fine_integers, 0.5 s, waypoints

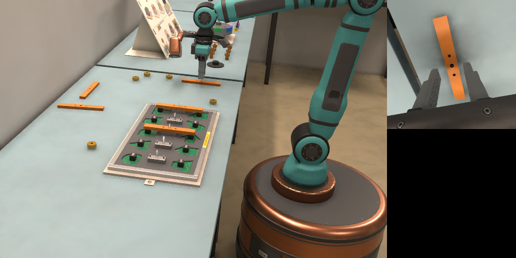R 511 -20 40, 0 0 -100, 9 100 0, 36. Camera 462 1683 647, 4 -90 -44, -100 -7 6
51070,-1970,4014,-1421,-31363,70,3606

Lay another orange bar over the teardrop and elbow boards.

51106,-1895,1529,-1425,-31376,69,3606
